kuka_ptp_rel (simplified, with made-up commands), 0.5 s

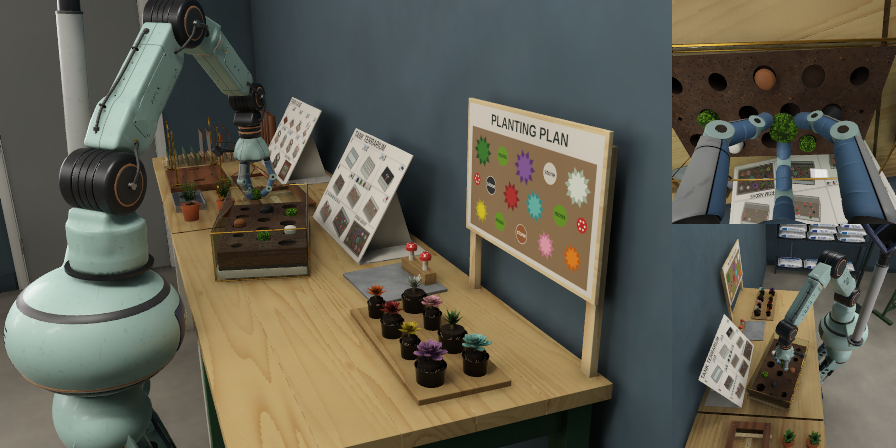R joints -50 34 93 -5 50 10, 344 414 156, 0 0 -100, 73 69 0, 28, tips 0 -23 146, 19 11 146, -19 11 146. Torso joints 317. Base. Camera 60 -1293 626, 27 91 -32, 95 -30 -4

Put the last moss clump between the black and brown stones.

PTP_REL {A1 -5.19, A2 7.01, A3 -5.48, A4 -0.71, A5 -1.12, A6 4.62}
GRIP(13.1)
